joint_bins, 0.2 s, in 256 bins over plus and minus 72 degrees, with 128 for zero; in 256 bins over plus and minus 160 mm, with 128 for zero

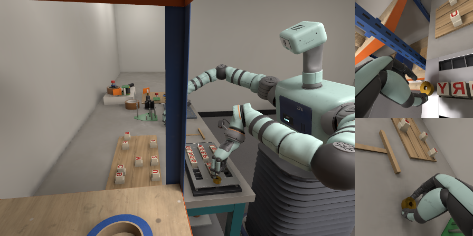R joints 94 84 -96 85 126 -37 -12, 622 -373 5, 0 0 -100, 87 50 0, 11, tips 12 23 104, 13 56 105, 6 36 61. L joints 90 59 -67 122 110 -140 169, 519 173 65, 0 0 -100, -78 -63 0, 20, tips 13 -17 104, 13 -62 105, 5 -37 62. Torso joints 138. Base. Camera 744 680 470, -15 -92 -37, -99 16 2

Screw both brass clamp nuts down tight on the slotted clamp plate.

130 129 129 129 128 125 130 0 129 134 123 129 122 123 128 128 127 128 128 128 128 128 128 128 65 128 128 128 128 128 128 128 128 128 128 128 128 128
